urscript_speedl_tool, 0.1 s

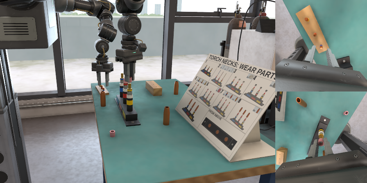R -31 235 894, 0 100 0, -65 0 -76, 19. L -190 355 1222, 1 100 0, 95 -1 -32, 36. Base. Camera 414, 0 31 95, 100 -1 0

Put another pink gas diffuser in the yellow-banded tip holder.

speedl(in_tool([0.006, 0.003, 0.018, 0.00, 0.00, -0.35]), a=5) # right
rq_move(221) # right
speedl(in_tool([0.000, 0.000, 0.000, 0.00, 0.00, 0.00]), a=5) # left
rq_move(171) # left
set_base([0.000, 0.000, 0.00])
